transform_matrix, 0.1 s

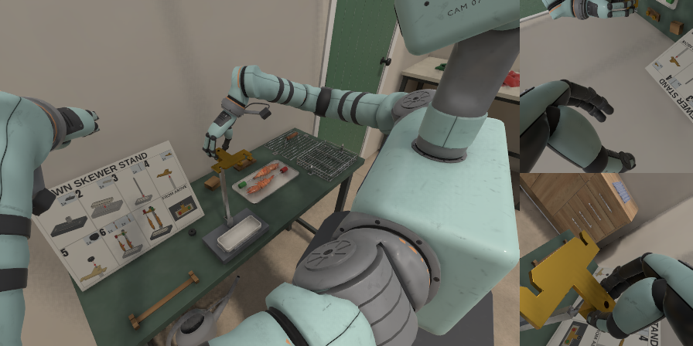R 463 -17 328, 14 2 -99, 21 98 5, 15, tips 12 26 104, 19 53 105, 5 53 105. L 501 284 518, 86 6 -50, -7 100 0, 49, tips 12 -8 104, 20 -70 105, 6 -70 105. Base. Camera 38 400 727, 44 -64 -63, -83 -56 -2
right matrix: -0.967 0.213 0.138 0.463 0.218 0.976 0.023 -0.017 -0.130 0.052 -0.990 0.328; gripper: 0.015; thumb: 0.012 0.026 0.104; index: 0.019 0.053 0.105; middle: 0.005 0.053 0.105
left matrix: -0.500 -0.065 0.864 0.501 -0.033 0.998 0.056 0.284 -0.865 -0.001 -0.501 0.518; gripper: 0.049; thumb: 0.012 -0.008 0.104; index: 0.020 -0.070 0.105; middle: 0.006 -0.070 0.105
base: 0.000 0.000 0.000

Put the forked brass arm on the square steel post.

right matrix: -0.968 0.212 0.131 0.460 0.218 0.976 0.028 -0.015 -0.122 0.055 -0.991 0.328; gripper: 0.000; thumb: 0.016 0.052 0.092; index: 0.017 0.037 0.099; middle: 0.005 0.041 0.100
left matrix: -0.500 -0.065 0.863 0.502 -0.033 0.998 0.056 0.284 -0.865 -0.001 -0.501 0.519; thumb: 0.013 -0.009 0.104
